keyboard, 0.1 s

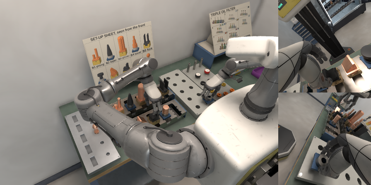R 432 907 854, 0 100 0, -94 0 -34, 32, tips 15 27 134, 26 75 135, 7 75 135, -11 43 66. L 63 818 688, 2 100 0, -56 1 83, 54, tips 13 -16 134, 26 -85 135, 7 -86 136, -11 -44 70. Base. Camera 975, 0 71 70, 100 0 0

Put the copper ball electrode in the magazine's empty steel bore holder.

R> a3 r15 s1 x15 thumb 0 3 -2 index 0 -1 -1 middle 0 -2 -1 ring 0 1 -1 L> a19 r2 s3 q6 ring 0 0 1
